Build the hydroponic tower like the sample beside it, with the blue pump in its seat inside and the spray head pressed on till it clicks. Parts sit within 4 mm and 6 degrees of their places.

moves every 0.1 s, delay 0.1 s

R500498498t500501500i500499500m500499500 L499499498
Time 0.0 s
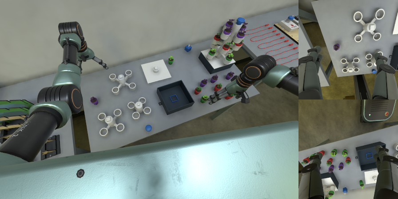C563 R594650330500600500401500485126t500425646i512574647m488574647e632573263 L417650380500600500599500514126t500575645i512426647m488426647e428596301 E491563

R497497498t500509500i500491500m500491500
R493496498t500512500i500488500m500488500
R486492497t500511500i500489500m500489500
R478487496499500500500t500508499i500490499m500490499
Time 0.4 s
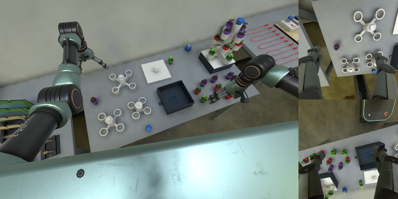C563 R592650330500600500401500485113t500435646i512564647m488564647e631575262 L417650379500600500599500514126t500575645i512426647m488426647e428596301 E491563

R473481495t500507500i500489500m500489500
R471478493t500506500i500489500m500489500
R475478493t500506500i500488500m500488500
R480481494501500500500t500507500i500490500m500490500
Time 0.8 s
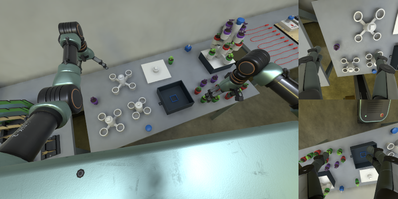C563 R583643329500600499401500485095t500442646i512553647m488553647e626588262 L417650379500600500599500514126t500575645i512426647m488426647e428596301 E491563

R487486495t500507500i500496500m500496500 L500499499
R493492496t500508500i500496500m500496500
R497496498i500500499m500500499
Ri500493499m500493499
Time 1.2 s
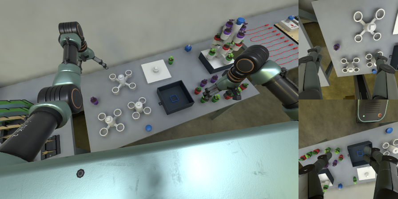C563 R577638328500600500401500486077t500451646i512545647m488545647e623593264 L417651380500600500599500514126t500575645i512426647m488426647e428596301 E491563

Rt500501500i500499500m500499500
Rt500503499
Rt500508499i500495500m500495500
Rt500516498i500488499m500488499
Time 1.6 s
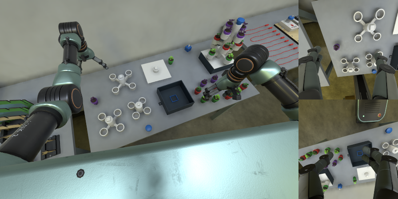C563 R577638328500600500401500485072t500453646i512542646m488542646e623593264 L417651380500600500599500514126t500575645i512426647m488426647e428596301 E491563

Rt500501500i500501500m500501500
R500498497
Rt500492501
hold
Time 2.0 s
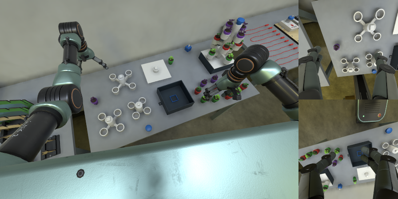C563 R577637327500600500401500485065t500459645i512541647m488541647e623593264 L417651380500600500599500514126t500575645i512426647m488426647e428596301 E491563

hold
hold
B500499501
B502494506
B504486516
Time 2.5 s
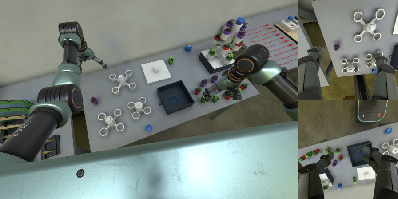C563 R577637327500600500401500485070t500456645i512543647m488543647e623592264 L417651380500600500599500514126t500575645i512426647m488426647e428596301 E491563

B507475527
B511465538
B514457547
B517449557
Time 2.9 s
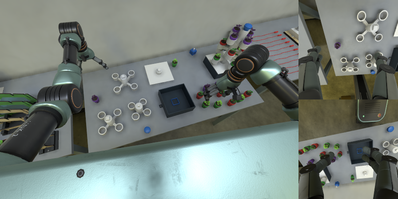C563 R577637328500600500401500485070t500456645i512543647m488543647e623593262 L417651380500600500599500514126t500575645i512426647m488426647e428596302 E491563

B519443564
B521439568
B522436572
B524433576
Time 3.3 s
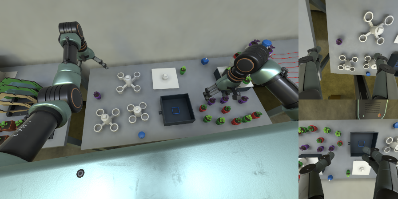C563 R577637328500600500401500485070t500456645i512543647m488543647e620593260 L417650380500600500599500514126t500575645i512426647m488426647e427595302 E491563

B524432577
B524432576
B523435573
B522439569
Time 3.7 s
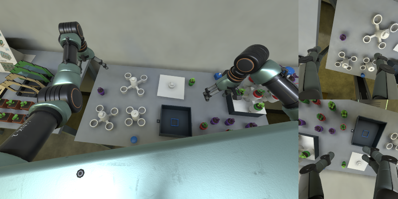C563 R577638328500600500401500485070t500456645i512543647m488543647e620593260 L417650380500600500599500514126t500575645i512426647m488426647e426596301 E491563

B519444563
B516451556
B514457549
B511466539
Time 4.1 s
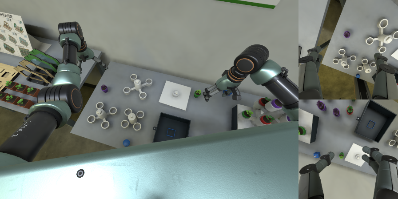C563 R576638327500600500401500485070t500456645i512543647m488543647e621593260 L416651379500600500599500514126t500575645i512426647m488426647e427596301 E491563

B507475527
B504485517
hold
hold
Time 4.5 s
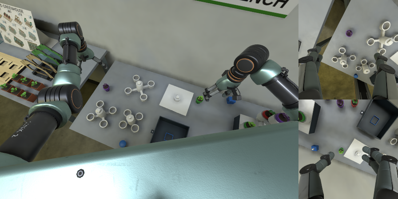C563 R576638327500600500401500485070t500456645i512543647m488543647e622593263 L416650379500600500599500514126t500575645i512426647m488426647e427596300 E491563

hold
hold
hold
hold
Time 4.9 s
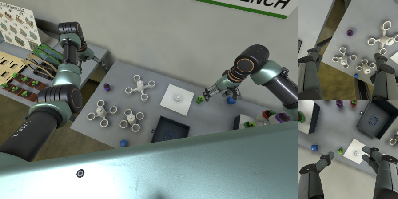C563 R577637327500600500401500485070t500456645i512543647m488543647e624593264 L417651380500600500599500514126t500575645i512426647m488426647e429596301 E491563

hold
hold
hold
hold
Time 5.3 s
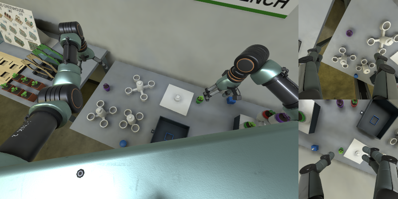C563 R577638327500600500401500485070t500456645i512543647m488543647e623592264 L417650380500600500599500514126t500575645i512426647m488426647e428596301 E491563

hold
R500502499e498506500 L500502499e500501501
R500509499e498513501 L500509499e500508501
R500518498e498521500 L500518498e500516501
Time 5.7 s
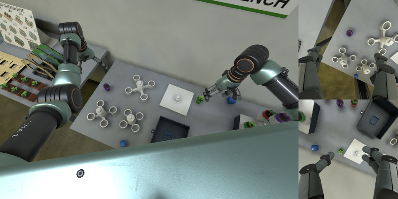C563 R577638327500600500401500485070t500456645i512543647m488543647e623592264 L417651380500600500599500514126t500575645i512426647m488426647e428595301 E491563

R500524498e496528499 L499524498e500520501
R500526499e495530498 L499526499e500520501
R500523499e496528499 L499524499e500520501
R500519498e499524501 L500520499e500520501
